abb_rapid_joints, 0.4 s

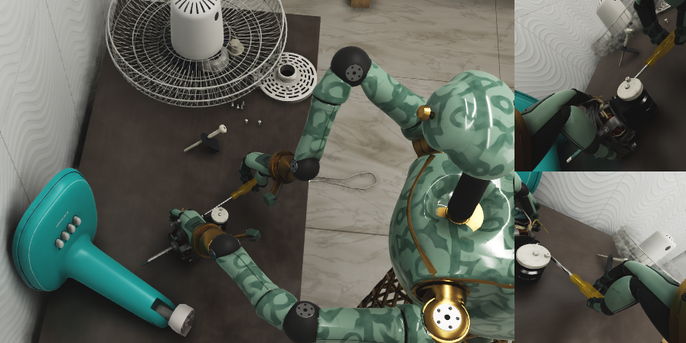R joints 130 16 31 121 66 60 -28, 423 -166 53, 15 7 -99, 71 -71 5, 10, tips 12 26 105, 19 49 106, 3 50 105. L joints 92 10 73 62 92 29 -172, 531 -36 48, 13 -11 -99, -68 72 -17, 71, tips 4 1 103, 19 -84 106, 3 -81 105. Torso joints 568. Camera 373 715 1615, 2 -50 -86, -100 -9 3
T_ROB_R: MoveAbsJ [130.0,16.4,30.8,120.9,66.3,59.9,-27.8], vmax, fine, tool0;
T_ROB_R: g_MoveTo 10.5;
T_ROB_R: Set_thumb [12.5,26.3,104.6];
T_ROB_R: Set_index [18.6,49.2,105.8];
T_ROB_R: Set_middle [3.0,49.7,105.0];
T_ROB_L: MoveAbsJ [91.6,10.1,72.6,61.7,91.8,29.2,-171.6], vmax, fine, tool0;
T_ROB_L: g_MoveTo 70.6;
T_ROB_L: Set_thumb [3.5,0.5,103.5];
T_ROB_L: Set_index [18.6,-84.5,105.6];
T_ROB_L: Set_middle [3.5,-80.9,105.2];
Set_torso [567.9];

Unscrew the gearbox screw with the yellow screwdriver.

T_ROB_R: MoveAbsJ [129.8,30.9,31.7,107.7,94.3,46.1,-65.5], vmax, fine, tool0;
T_ROB_R: g_MoveTo 0.5;
T_ROB_R: Set_thumb [16.0,43.4,98.6];
T_ROB_R: Set_index [16.8,35.5,100.1];
T_ROB_R: Set_middle [2.9,46.5,104.2];
T_ROB_L: MoveAbsJ [91.1,10.2,72.5,62.0,91.6,28.5,-171.7], vmax, fine, tool0;
T_ROB_L: g_MoveTo 55.9;
T_ROB_L: Set_thumb [14.6,-47.3,93.6];
T_ROB_L: Set_index [17.0,-53.6,107.5];
T_ROB_L: Set_middle [3.5,-63.7,103.8];
